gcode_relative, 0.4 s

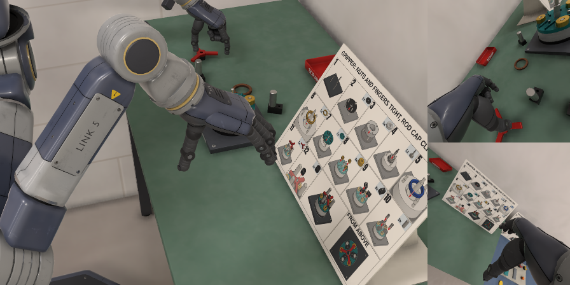R 375 -379 327, 0 0 -100, 100 0 0, 96, tips 15 -12 123, 21 106 124, 4 106 125, -13 107 122, -28 104 102. L 564 367 56, 1 -1 -100, -86 50 -1, 50, tips 15 -2 125, 15 -90 126, 6 -43 74, -10 -40 66, -21 -39 60. Base. Camera 199 -973 865, 20 74 -64, 96 -28 -2

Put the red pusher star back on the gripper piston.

T1 G91 G1 X0.0 Y0.3 Z0.1
T2 G91 G1 X-1.6 Y33.9 Z-7.9 A-0.4 B0.2 C10.2 S49.4
